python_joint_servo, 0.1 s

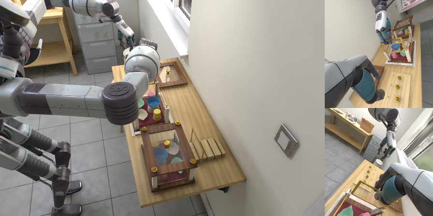R joints 120 29 -98 100 107 -46 -23, 666 121 235, 2 5 -100, 5 100 5, 0, tips 22 47 153, 34 66 155, 9 67 154. L joints 134 82 -110 115 101 -51 -17, 621 381 238, 0 0 -100, -71 71 0, 19, tips 21 -31 153, 23 -86 155, 9 -55 93. Torso joints 460. Base. Camera 479 -1037 1067, 19 69 -70, 97 -25 1
right.servo_j([2.100, 0.502, -1.709, 1.752, 1.865, -0.796, -0.394])
right.gripper.move(0.000)
right.move_thumb(0.022, 0.047, 0.153)
right.move_index(0.034, 0.066, 0.155)
right.move_middle(0.009, 0.067, 0.154)
left.servo_j([2.332, 1.439, -1.925, 2.006, 1.769, -0.898, -0.288])
left.gripper.move(0.019)
left.move_thumb(0.021, -0.031, 0.153)
left.move_index(0.023, -0.086, 0.155)
left.move_middle(0.009, -0.055, 0.093)
torso.move(0.460)
base.move(0.000, 0.000, 0.000)

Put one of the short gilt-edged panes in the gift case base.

right.servo_j([2.095, 0.501, -1.711, 1.752, 1.860, -0.793, -0.394])
right.move_thumb(0.023, 0.056, 0.151)
right.move_index(0.033, 0.061, 0.153)
right.move_middle(0.009, 0.063, 0.152)
left.move_index(0.022, -0.085, 0.155)
left.move_middle(0.009, -0.054, 0.092)
